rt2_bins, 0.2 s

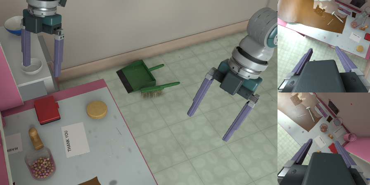R 413 -271 344, 35 -2 -94, -5 -100 0, 80. L 427 161 341, 34 -22 -91, -32 -94 11, 80. Camera 863 155 869, -64 -23 -73, -36 93 2

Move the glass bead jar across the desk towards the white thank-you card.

0 161 126 137 127 112 127 0 133 105 126 122 111 115 0
